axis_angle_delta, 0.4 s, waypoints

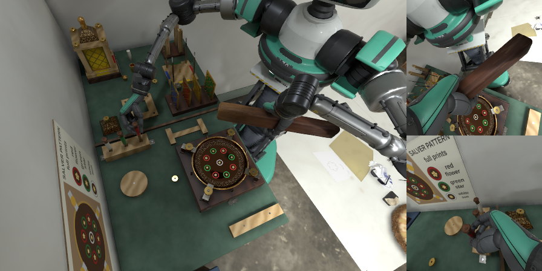R 608 -238 121, 22 74 -63, 87 -44 -22, 0, tips 14 38 124, 23 59 122, 4 39 108, -10 38 59, -21 38 55. L 355 142 286, 23 19 -96, 83 48 29, 0, tips 17 -53 119, 21 -62 125, 4 -55 123, -12 -55 120, -27 -65 109. Base. Camera 755 188 805, -40 -31 -86, -71 70 8

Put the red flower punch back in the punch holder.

right position: 0.0 -0.1 -0.5; thumb: -0.1 1.6 -0.6; index: -0.2 -1.0 -0.4; middle: 0.0 0.1 0.1; ring: 0.0 0.0 0.0; little: 0.0 0.0 0.1
left position: -0.1 0.0 0.1; rotation: -0.99 0.13 0.00 0.2; thumb: 0.2 -1.5 -0.9; index: -0.1 1.4 -0.5; middle: 0.0 0.0 0.0; little: 0.1 0.2 0.0
base: 0.0 0.0 0.0
